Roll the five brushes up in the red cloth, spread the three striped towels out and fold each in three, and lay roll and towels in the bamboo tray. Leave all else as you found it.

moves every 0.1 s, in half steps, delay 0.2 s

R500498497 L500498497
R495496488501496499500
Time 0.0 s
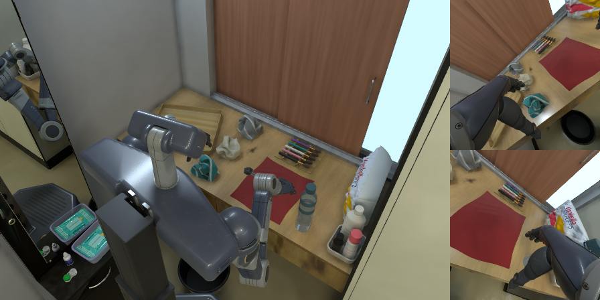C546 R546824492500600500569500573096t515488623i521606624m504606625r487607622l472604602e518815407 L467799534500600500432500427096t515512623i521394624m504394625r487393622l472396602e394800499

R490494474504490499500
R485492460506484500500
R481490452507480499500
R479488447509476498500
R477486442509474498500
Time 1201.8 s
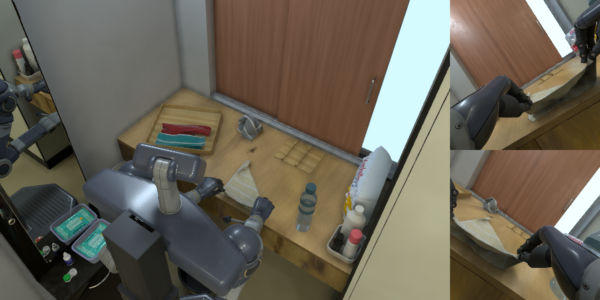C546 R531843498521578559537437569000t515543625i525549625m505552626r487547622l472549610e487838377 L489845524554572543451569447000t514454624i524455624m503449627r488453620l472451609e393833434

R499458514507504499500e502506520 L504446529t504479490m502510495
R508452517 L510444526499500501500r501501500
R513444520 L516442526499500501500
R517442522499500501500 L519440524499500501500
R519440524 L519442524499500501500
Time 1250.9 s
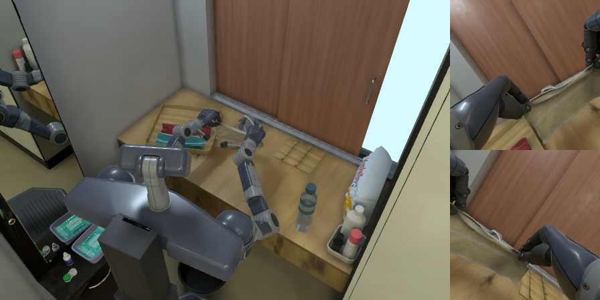C546 R523822582517576562529436571000t515541626i522552626m504553626r488545620l473549610e530817455 L481822604544577547457564436000t513460625i516446626m504447626r487452622l473451610e418825498

B500502512
B501504526
B502506544
B503509556
B503510560
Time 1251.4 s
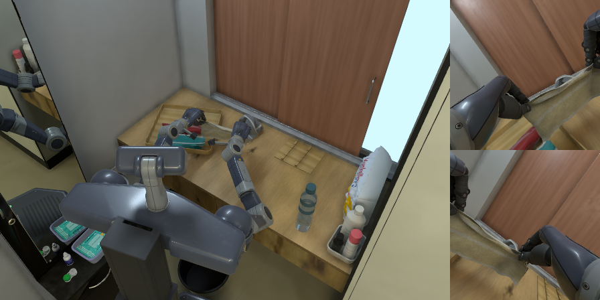C546 R502822590509576564521436574000t515541626i522552626m504553626r488545620l473549610e521817467 L459822608538577552464564432000t513460625i516446626m504447626r487452622l473451610e404825495

B503510559
B502508552
B501506539
B501503521
hold
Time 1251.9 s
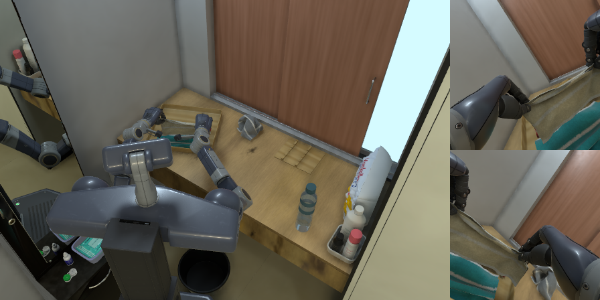C546 R462822601497576565506436576000t515541626i522552626m504553626r488545620l473549610e506817482 L415822610528577558478564426000t513460625i516446626m504447626r487452622l473451610e387825489

hold
hold
hold
hold
hold
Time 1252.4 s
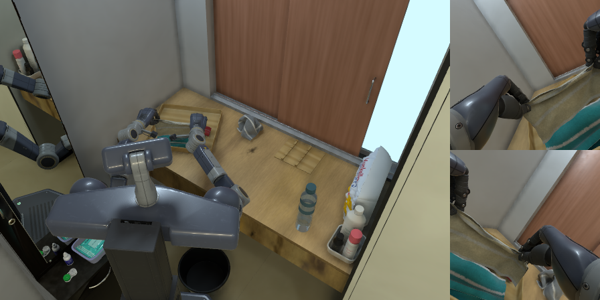C546 R458822602496576564505436576000t515541626i522552626m504553626r488545620l473549610e503817485 L412822609527577558480564426000t513460625i516446626m504447626r487452622l473451610e383825488

hold
hold
hold
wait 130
R506504516503500500500 L505498517503500500500
R510508534506500500500 L511500536506500497500
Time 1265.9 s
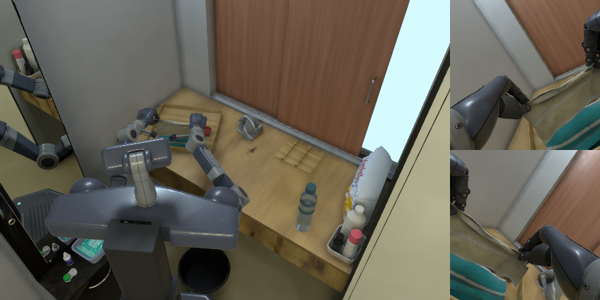C546 R458822602496576565505436576000t515541626i522552626m504553626r488545620l473549610e503817485 L411822609527577558480564426000t513460625i516446626m504447626r487452622l473451610e383825488

R508510539507500499500 L511500542506502497500
R507510534507500499500 L508500539507500499500
R506508530506500500500 L505498533
R506508524506500500500 L507498526504500499500
R506506522 L506498524504500499500
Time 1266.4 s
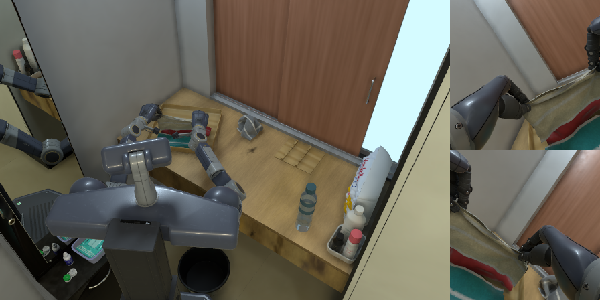C546 R460825612496573568504432573000t515541626i522552626m504553626r488545620l473549610e499814489 L414823620528573562481568429000t513460625i516446626m504447626r487452622l473451610e384818495

R505508520503502500500 L506500524
R503508519504502499500 L506500522503500500500
R503508516 L503500516504500499500
R504510510503500500500 L504504510
R501510504 L503506506
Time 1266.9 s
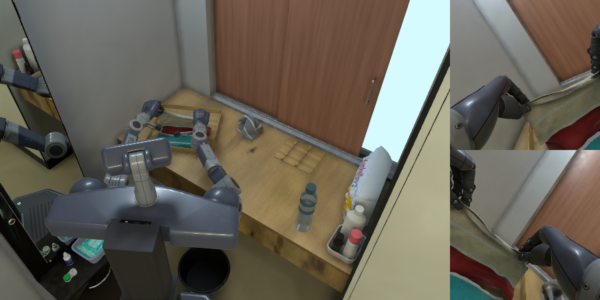C546 R461828619497571571505430571000t515541626i522552626m504553626r488545620l473549610e494810492 L415823628529571564481570431000t513460625i516446626m504447626r487452622l473451610e385811501

R501512499 L503508500
R502512496 L500512494
R501514489499500501500 L499514490499500501500
R499516484496500501500 L499516484497500503500
R499516482494500500500 L497516479496500501500
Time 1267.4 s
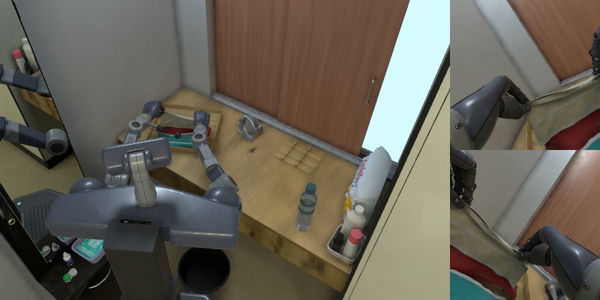C546 R461832619496571571505429571000t515541626i522552626m504553626r488545620l473549610e493810492 L415827629529571564481570431000t513460625i516446626m504447626r487452622l473451610e387810501

R498514480 L497518476496500501500
R498516477496500501500 L498520474496500501500
R498516477493500501500 L497520473493500501500
R498516474493500501500 L496520471493500501500
R497516473493500501500 L497522470494500503500
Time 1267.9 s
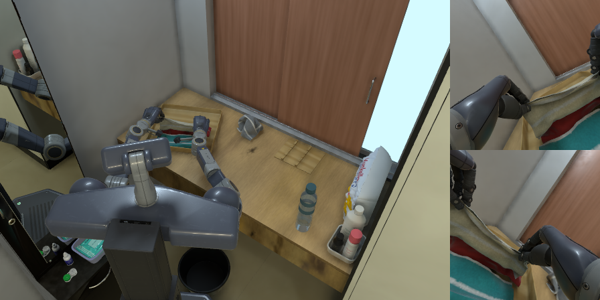C546 R460838614496574567505433574000t515541626i522552626m504553626r488545620l473549610e494814489 L414833623528575560480566428000t513460625i516446626m504447626r487452622l473451610e384816497

R497516473492500500500 L499524469491500502500
R496514474492498500500 L497522470491500502500
R498516474492500500500 L496522471491500502500
R498516474490500501500 L496522471491500502500
R497514476490500501500 L497520473491500502500
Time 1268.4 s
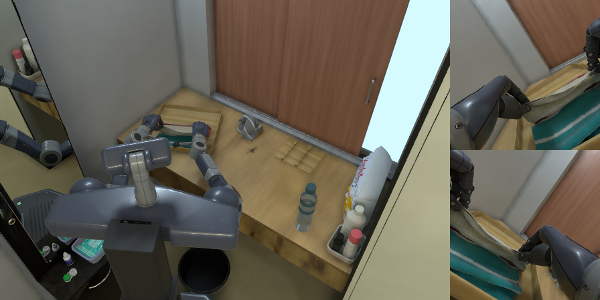C546 R459842608496579562505438579000t515541626i522552626m504553626r488545620l473549610e496818486 L413840616526579555479561423000t513460625i516446626m504447626r487452622l473451610e383821492

R497512476490500501500 L497520473490500504500
R497512479489500499500 L497518476489500502500
R498512480489500499500e508496503 L498516480489500502500
R497510481490500501500 L498512483490500504500
R499508484490500501500 L498512483491500502500
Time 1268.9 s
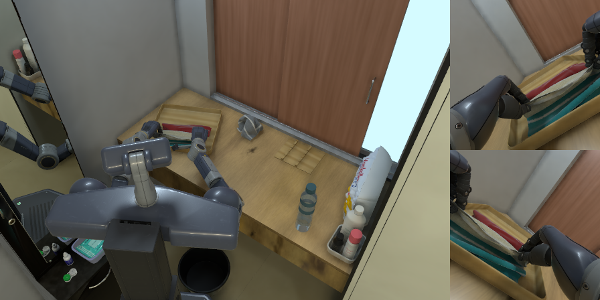C546 R458847601495585553505447585000t515541626i522552626m504553626r488545620l473549610e499820483 L412846609524585547478552417000t513460625i516446626m504447626r487452622l473451610e383825487

R498508486492500500500 L499510484493500501500
R499506487493500501500 L499508487494500503500
R499508487493500501500 L501508489493502504500
R501506489493500501500 L501506489494502503500
R499502493 L500502492496500501500
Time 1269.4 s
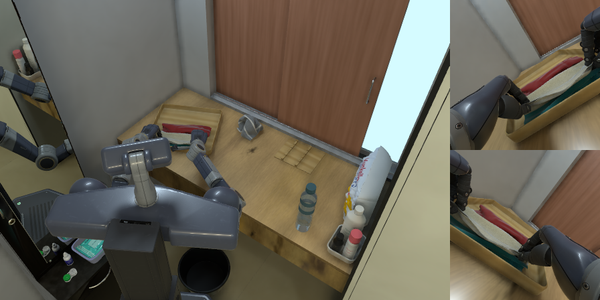C546 R457850598495588547506454588000t515541626i522552626m504553626r488545620l473549610e500820483 L411850606522588541477546414000t513460625i516446626m504447626r487452622l473451610e383826486

hold
R500498497
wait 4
L502496496
hold
hold
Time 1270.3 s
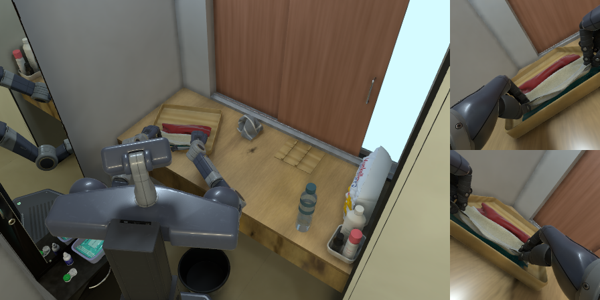C546 R457851597495589544506456590000t515541626i522552626m504553626r488545620l473549610e500820483 L411850604521590538476543413000t513460625i516446626m504447626r487452622l473451610e383827486

hold
hold
hold
hold
hold
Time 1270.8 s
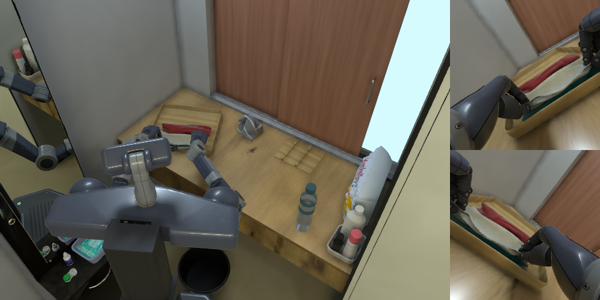C546 R457851597495589544506456590000t515541626i522552626m504553626r488545620l473549610e500820483 L411850604521590538476543413000t513460625i516446626m504447626r487452622l473451610e383827486

hold
hold
hold
hold
hold
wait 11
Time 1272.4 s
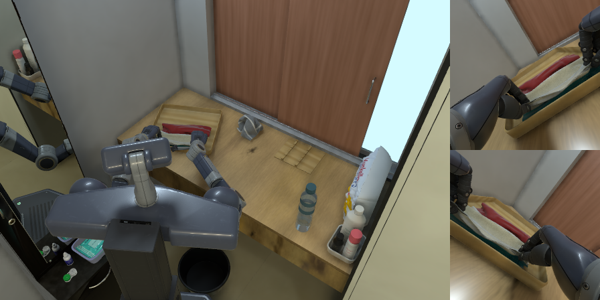C546 R457851597495589544506456590000t515541626i522552626m504553626r488545620l473549610e500820483 L411850604521590538476543413000t513460625i516446626m504447626r487452622l473451610e383827486

hold
hold
hold
hold
hold
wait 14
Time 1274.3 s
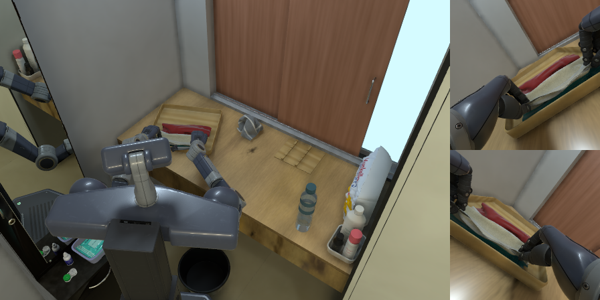C546 R457851597495589544506456590000t515541626i522552626m504553626r488545620l473549610e500820483 L411850604521590538476543413000t513460625i516446626m504447626r487452622l473451610e383827486

hold
R501496499 L500496500
R501494501t503526490i498487495m500494497r500502500l499502500 L501496501t504477490i503515494m500506497r500498500l499498500
R501494504t501509496i499498498m500502498r499508501l498508500 L503494503t503492496i503505497m500499498r500493500l498492500
R501496504t500503498i499499499m500499499r499507501l500504499 L503494503t502499499i504500499m500499499r500493500l500493500
R503496503t501492499i500507500m501508500r500512501l500510500 L501496504t501510500i502490499m500490500r500487500l500486500
R503496503t501498498i500505499m500502500r500504500l501503500 L501496504t500506500i502495499m500496500r500494500l501495500
R510494502t502490497i500514497m500510500r500508500l500510500 L494494505t500512500i501489499m500490500r500492499l499490500
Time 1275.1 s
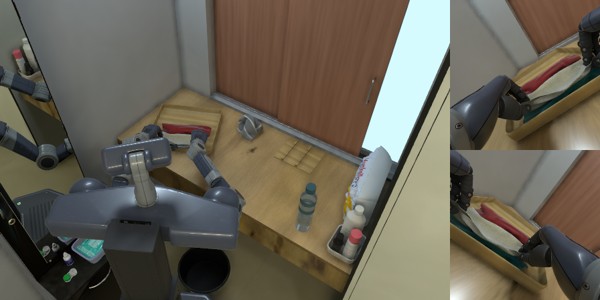C546 R457850598495589544506456590000t514538626i521552626m504554625r487552621l472554609e500819484 L412849605521590538476543413001t515461624i520445626m504445625r487446622l472444609e383825487

R518492499t500498499i500504499m500501500r500502500l500502500 L486494505t500504500i500497500m500497500r500496500l500497500
R523494498t500491500i500509500m500508500r500509500l500508500 L480494505t500507500i500493500m500493500r500492500l500492500
R521494500i500505501r500508500l500507500 L483492505t500503500
R521494500t500493501i500507501m500508500r500509500l501509500 L483494505t500505500i500495500m500495500r500494500l500494500
R523494498l500506500 L480494505t500503500
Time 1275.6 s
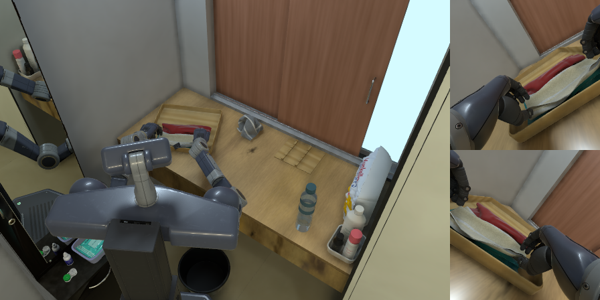C546 R461849599495589544506456590018t515530624i521564625m504563625r487562621l472564609e502819483 L409848608522590538476543413023t515472624i521435625m504434625r487435622l472432610e382824489

R520496495i500502500r500503500l500503500 L480494502
R522496494t500499500 L482496501
R522496494 L482496501
R522496494 L480494502
R514488495 L487486501
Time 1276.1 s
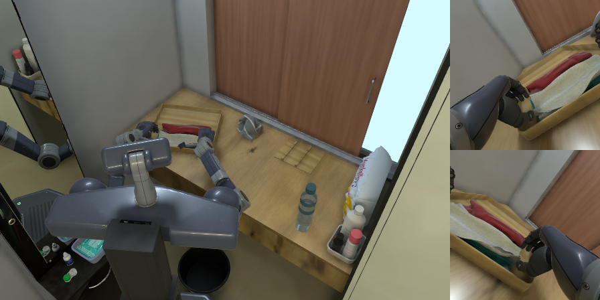C546 R467848599495589545506456590029t515525625i521569625m504569625r487570621l472572609e505820482 L403848609522590538476543413030t515476624i521431625m504431625r487430622l472428610e380823490

R507480496 L496480498
R504474496 L499474496
R500472494 L500470494
R496466493497500500500 L503466492497500500500
R492464491494500500500e508482515 L506462489496500501500e493492507
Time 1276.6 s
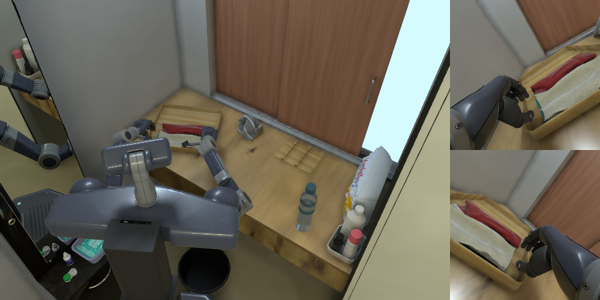C546 R470843598495589544506456590030t515525624i521569625m504569625r487570621l472572609e507820482 L401843609522590538476543413030t515476624i521431625m504431625r487430622l472428610e379822491

R488460489494500500500 L508460485494500503500
R485458487494500500500 L511460482494500503500
R484456485493500501500 L514458482493500501500
R485460487 L512460484
R492476491497498500500 L506474489497500500500
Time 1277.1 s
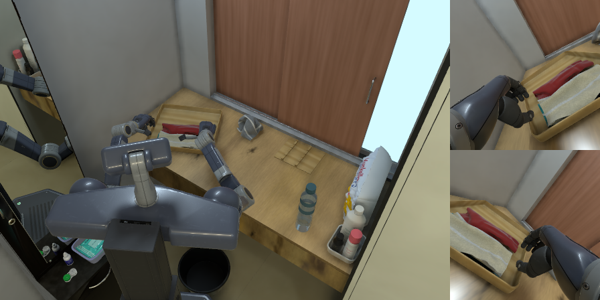C546 R467834596495591541506460591030t515525624i521569625m504569625r487570621l472572609e508817484 L402834606520591535475539411030t515476624i521431625m504431625r487430622l472428610e378821492

hold
hold
hold
R513498499501502499500t500496500i500504500m500504500r500504500l500504500 L510490491t500504500i500496500m500496500r500496500l500496500
R524496500504506499500t500492500i500508500m500508500r500508500l500508500 L519482483503502500500t500508500i500492500m500492500r500492500l500492500
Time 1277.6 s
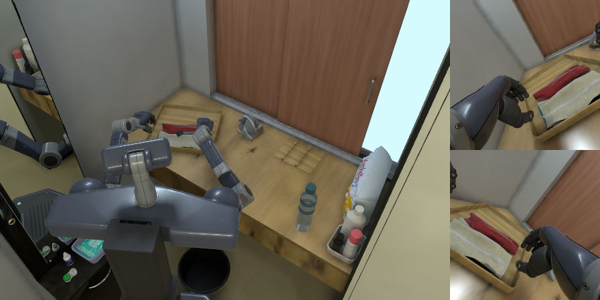C546 R465829594494592538505462592030t515525624i521569625m504569625r487570621l472572609e508815486 L404829604520592532475537410030t515476624i521431625m504431625r487430622l472428610e378820493

R531494502504506499500t500492500 L525480480
R535492503504506499500 L525482480
R540492502506506497500 L524482481501502499500
R542492502506508497500 L522482483501504499500
R547492504507508496500 L521482481
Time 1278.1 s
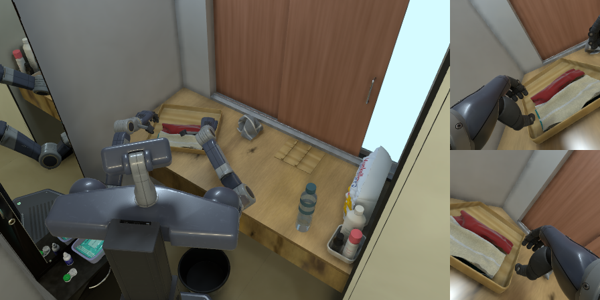C546 R473828595497591541509459591045t515517624i521577625m504577625r487578621l472579609e510816484 L409825600521592533475538411045t515483624i521423625m504423625r487422622l472420610e380822491

R549492504509508498500 L522480480503502500500
R549492504509508498500e517500492 L522480480
R552490504507508496500 L522482483501502499500
R552490504507510496500 L523484484501502499500
R552492504507510496500 L521484484
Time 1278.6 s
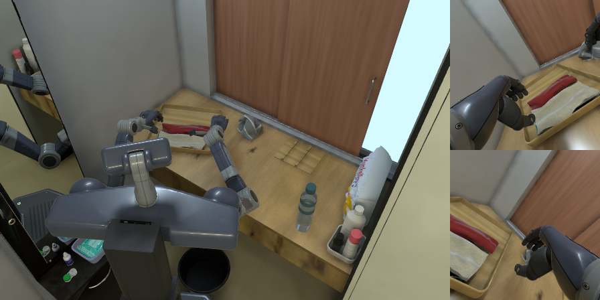C546 R486826597503588548514452587046t515516624i521577625m504577625r487578621l472579609e514817481 L415820596522591535473540412046t515483624i521423625m504423625r487422622l472420610e381823490

R552492504509508498500 L521484484500502500500
R552492504509508498500 L521482484501502499500
R549492504507510496500 L521482484503502500500
R547492504507510496500 L521484484
R544492504507508496500 L519484485501502499500
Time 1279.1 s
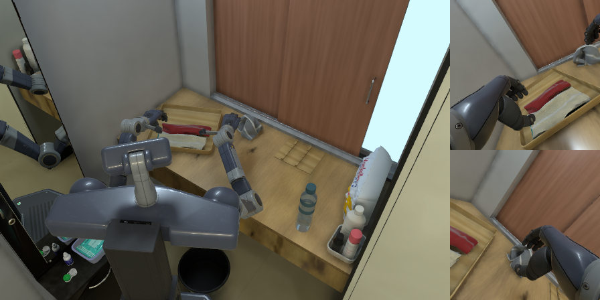C546 R501824599510584553520446582046t515516624i521577625m504577625r487578621l472579609e517819479 L421815592523591536472541413046t515483624i521423625m504423625r487422622l472420610e383823490

R544492504506508497500 L519482485
R541492503506506497500 L519484485501502499500
R537492502506506497500e513496499 L522484486
R531494502506506497500 L521484484
R525494501504504499500 L518484487503502500500
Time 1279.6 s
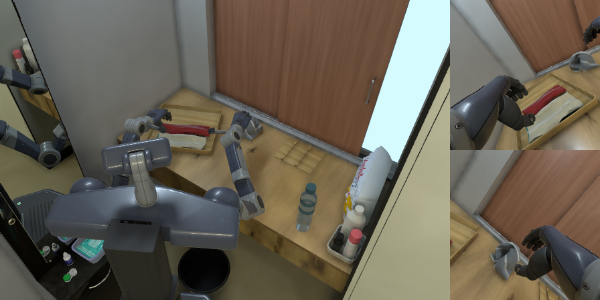C546 R513822601517580557524441577046t515516624i521577625m504577625r487578621l472579609e519819478 L427811589524590536471543414046t515483624i521423625m504423625r487422622l472420610e385823490

R513496499 L510488491
hold
R499498499
L499500499
hold
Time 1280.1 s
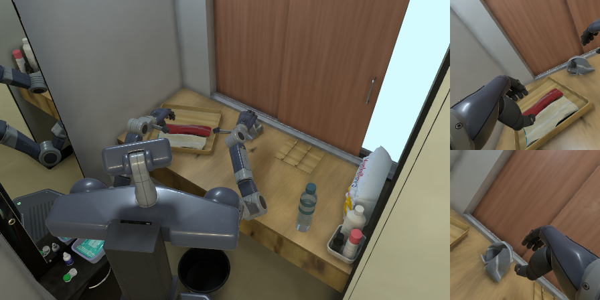C546 R518821601519579558526439575046t515516624i521577625m504577625r487578621l472579609e520818477 L430809586524590537470543415046t515483624i521423625m504423625r487422622l472420610e385824490

hold
R497498497
L497500497
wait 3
R499502499 L499502499
R499514499e497516503 L499516499e497514503
R499532499e497534503 L500534497e497532503
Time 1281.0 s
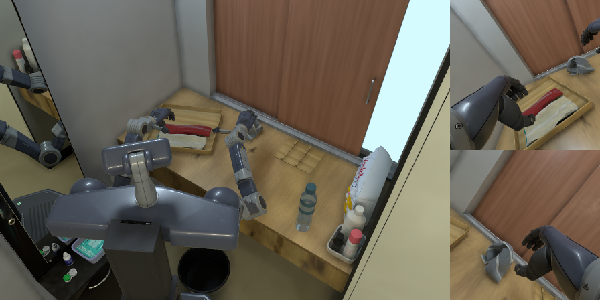C546 R518821601519579558526439575046t515516624i521577625m504577625r487578621l472579609e520819477 L430809586524590537470543415046t515483624i521423625m504423625r487422622l472420610e385824490

R499546499e499542501 L500546497e499542501
R500548497e499542501 L499548499e501542499
R500544497e497542500 L499544499e501540499
R500534497e500536503 L500534497e501536504
R499518499e503528506 L500520497e500526508
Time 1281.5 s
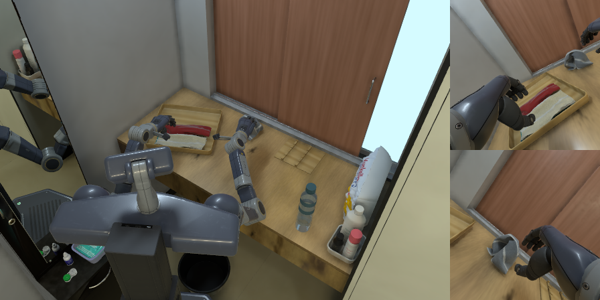C546 R518833601519579558526439575046t515516624i521577625m504577625r487578621l472579609e520827477 L430820587524590537470543415046t515483624i521423625m504423625r487422622l472420610e385833489

R500504497e503512506
Re500500503
hold
hold
R499500499 L499500499
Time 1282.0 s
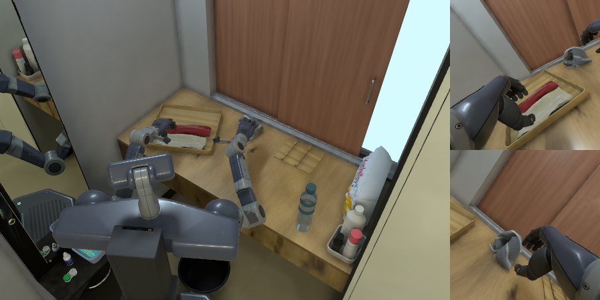C546 R518836601519579559526439575046t515516624i521577625m504577625r487578621l472579609e520834477 L430824586524590537470543415046t515483624i521423625m504423625r487422622l472420610e385838490

R500504506500498500500t500501500i500499500m500499500r500499500l500499500
R503514516500494503500
R506522524498492504500
R506524527498490504500
R506524527498490504500
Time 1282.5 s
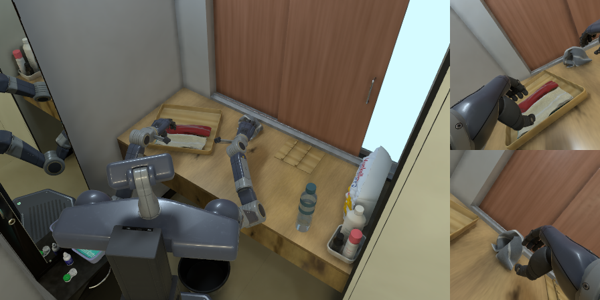C546 R518839605515580558524440576044t515517624i521576625m504576625r487577621l472579609e520832479 L430824586524590537470543415046t515483624i521423625m504423625r487422622l472420610e385838490

R506526524498490504500
R506524522498492504500
R507524520497496503500
R503526519
R502524514497500500500
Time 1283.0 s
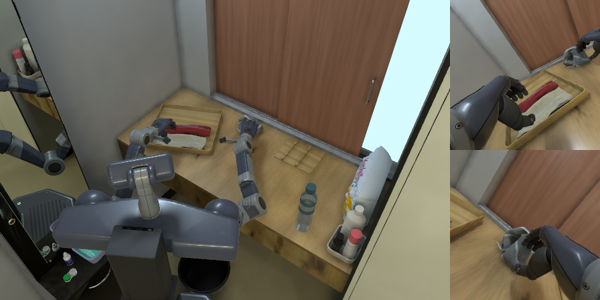C546 R520846611508581558520442579044t515517624i521576625m504576625r487577621l472579609e521827483 L430824587524590537470543415046t515483624i521423625m504423625r487422622l472420610e385838490

R502522511494500500500
R501516510493500501500
R501514507491500502500
R503512506491500502500
R503508503491500502500t500503500i500499500m500499500r500494500l500494500
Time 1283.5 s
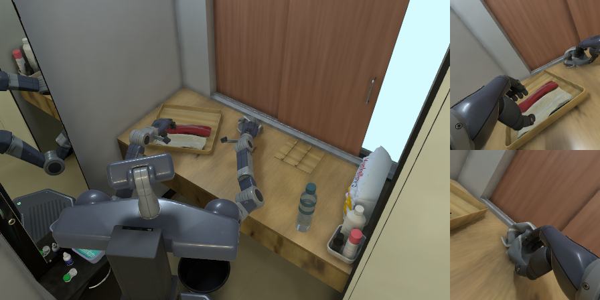C546 R520853616507585552520447583044t515517624i521576625m504576625r487577621l472579609e518821489 L430824587524590537470543415046t515483624i521423625m504423625r487422622l472420610e385838490

R500504500489500502500t501511498i500494499m500497499
R499506499487500504500t501518497i500491499m500495499
R497504497490500504500t502524494i500487498m500493499r500497500l500497500
R499500496491500502500i500490498m500493499r500496500l500497500
R500500494493500501500t501514496i499490498m500492499r500494500l500495500
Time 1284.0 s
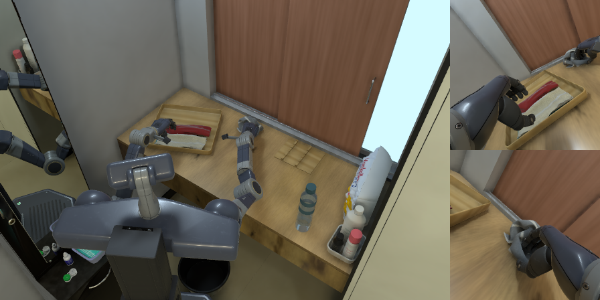C546 R521856617504590544522457587020t516534622i521567624m504572624r487571621l472573609e516816493 L430824587524590537470543415046t515483624i521423625m504423625r487422622l472420610e385838490

R497500494493500501500t500508498i499493499m500493499r500494500l500494500
R497500494493500501500t500506498i500494499m500494499r500494500l500494500
R497500494496500501500t500506498i500493498m500495499r500495500l500495500
R499500493496500501500t501507498i500492498m500496500r500496500l500496500
R499500493m500497500r500497500l501497500
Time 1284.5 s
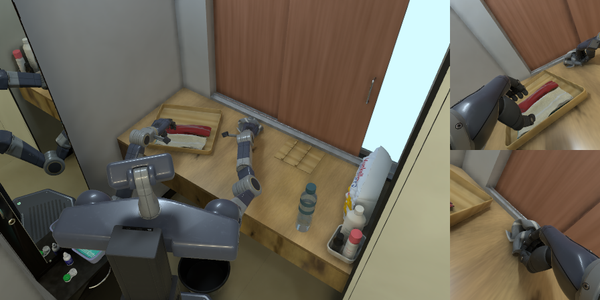C546 R520857616503593538522463590000t517546619i521560623m504561623r487562621l472564609e515813494 L430824587524590537470543415046t515483624i521423625m504423625r487422622l472420610e385838490

R497500494t500508497i500491498m500496500r500497500l501497500
R499500493t500509496i500489497m500496499r500497500l500497500
R499500493t501510496m500496499r500497500l500497500
R498500491t501511496i499488496m501496499r500497500l500497500
R498500491
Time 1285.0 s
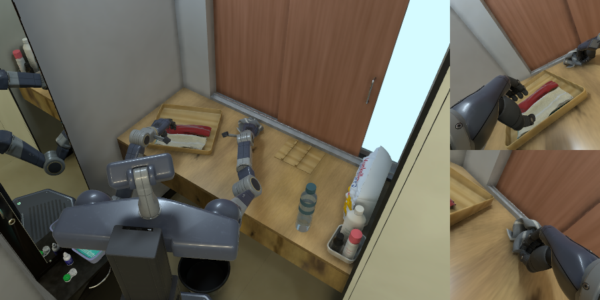C546 R520857615502593536523464591000t517546620i521559625m504558624r487558622l472560609e515814494 L430824587524590537470543415046t515483624i521423625m504423625r487422622l472420610e385838490

R499500493t500512495m500496499
R497498494i499487496m500495499r500499500l500499500
Rr500499500l500499500
Rt501513494i499486495m500495498r500498500l500498500
Ri500486495m500495498
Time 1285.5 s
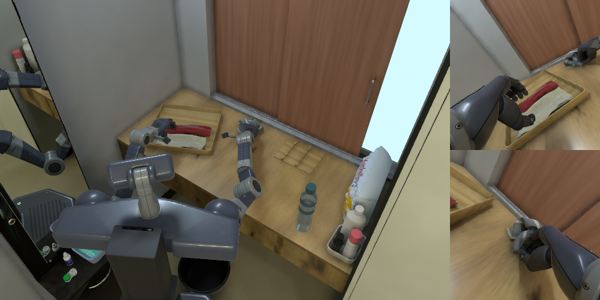C546 R520858614502593537522464591000t517546621i520560625m504557624r487555622l472557609e516815493 L430824587524590537470543415046t515483624i521423625m504423625r487422622l472420610e385838490

Rt501514494
hold
Ri499485495r500499500l500499500
R499498496t501514494m500495498
Re503492503
Rt501515493i498485494m501494498r500499500l500499500
hold
Ri498484494r500499500
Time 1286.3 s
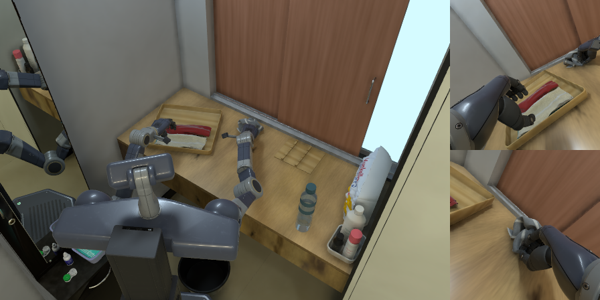C546 R520858614502593536522464591000t517546621i522559626m504556624r487553622l472555609e517814493 L430824587524590537470543415046t515483624i521423625m504423625r487422622l472420610e385838490

R499498496
R497494494t501516493
R499480490501498499500
R499464487504496499500r500499500l500499500
R497454484504496499500
R495450486504496499500
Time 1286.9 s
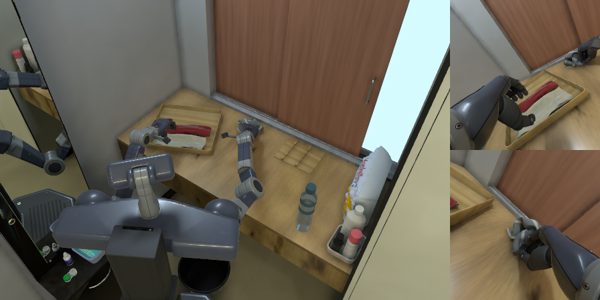C546 R520856614503593537522463590000t517546621i522559626m505556625r487552622l472554609e519815492 L430824587524590537470543415046t515483624i521423625m504423625r487422622l472420610e385838490

R494446487506496500500
R492440485508494500500m500494497
R492434483508494500500
R492432483507494499500
R491430484509494498500
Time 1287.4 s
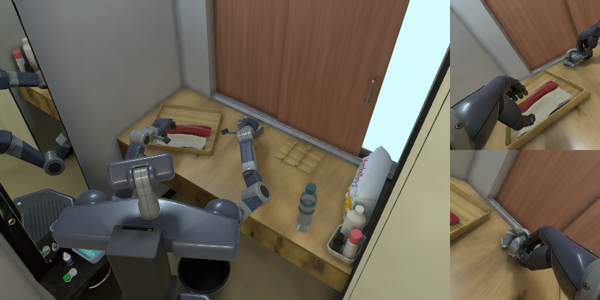C546 R519842610502591542518458589000t517546621i522560626m505556625r487551622l472553609e525817488 L430824587524590537470543415046t515483624i521423625m504423625r487422622l472420610e385838490

R491430484510494499500e520486495
R489432485507494499500
R488432484507494499500
R484434482507494499500
R484436482507494499500
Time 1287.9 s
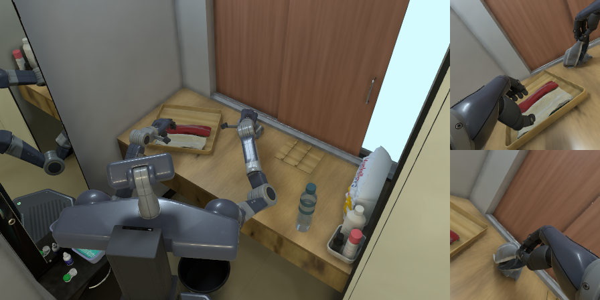C546 R517823607500587549512451586000t517546621i522560626m504555625r487551622l472553609e530815485 L430824587524590537470543415046t515483624i521423625m504423625r487422622l472420610e385838490

R483438481508494500500
R483438481508494500500
R481440482507494499500
R480440481507494499500e510480505
R478442482507494499500e511480503
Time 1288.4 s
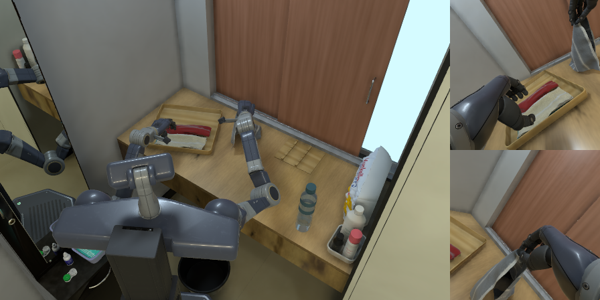C546 R512806602498583556507444583000t517546621i522560626m504555625r487551622l472553609e533813485 L430824586524590537470543415046t515483624i521423625m504423625r487422622l472420610e385838490

R478444482507494499500
R478446482507494499500
R477450480507494499500
R473456479507496499500
R468460480506496500500
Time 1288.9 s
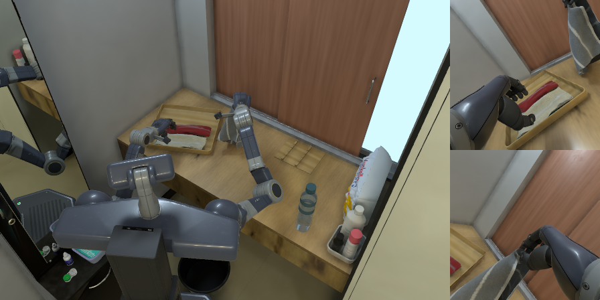C546 R506789598495579562501438579000t517546621i522560626m504555625r487551622l472553609e535808486 L430824587524590537470543415046t515483624i521423625m504423625r487422622l472420610e385838490

R464464478506494500500
R460466477507494499500
R457466477509494498500
R456464475509494498500e497490506
R455464474508494500500
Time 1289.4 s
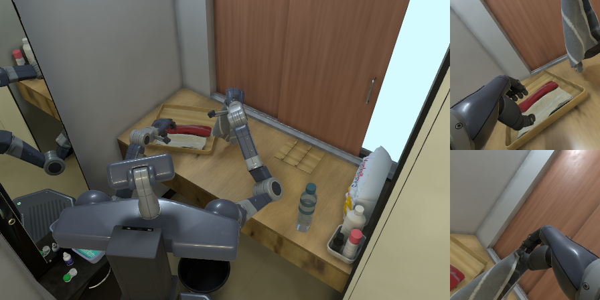C546 R497778592493574566497433575000t517546621i522559626m504555625r487551622l472553609e534807487 L430824587524590537470543415046t515483624i521423625m504423625r487422622l472420610e385839490

R455466474508494500500
R456468475509494498500
R459468475509494498500
R463470477506494500500
R468474480506496500500
